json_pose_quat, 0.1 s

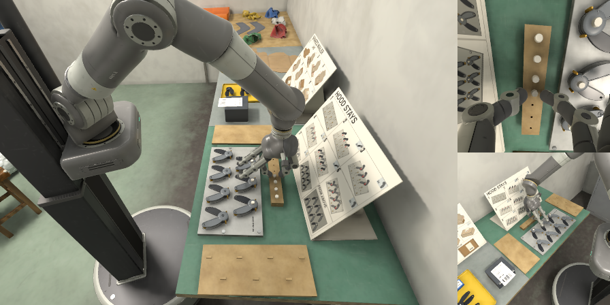R 585 -167 852, -2 1 -100, -95 32 2, 19, tips 0 -22 176, 30 123 159, 0 20 178, -30 125 157. Base. Camera 307 -674 1485, 16 71 -68, 96 -27 -6
{"arm": {"position": [0.585, -0.167, 0.852], "rotation": [0.004, 0.582, -0.813, -0.007], "gripper": 0.019, "thumb": [0.000, -0.022, 0.176], "index": [0.030, 0.123, 0.159], "middle": [0.000, 0.020, 0.178], "ring": [-0.030, 0.125, 0.157]}, "base": [0.000, 0.000, 0.000]}

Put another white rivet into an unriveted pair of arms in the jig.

{"arm": {"position": [0.585, -0.167, 0.848], "rotation": [0.004, 0.582, -0.813, -0.006], "gripper": 0.020, "index": [0.030, 0.125, 0.157], "ring": [-0.030, 0.124, 0.157]}}
